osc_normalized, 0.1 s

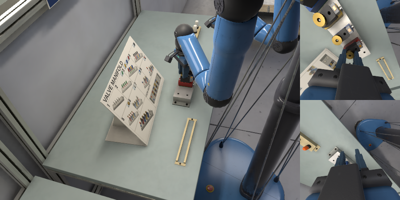R 293 -270 140, 0 0 -100, -96 27 0, 33. L 350 5 112, 0 0 -100, -87 50 0, 25. Base. Camera -110 828 953, 44 -52 -73, -82 -56 -9

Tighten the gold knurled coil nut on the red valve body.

[0.000, 0.000, 0.000, 0.000, 0.000, 0.000, 0.30, 0.002, 0.000, -0.001, 0.000, 0.000, -0.349, 1.00, 0.000, 0.000, 0.000]
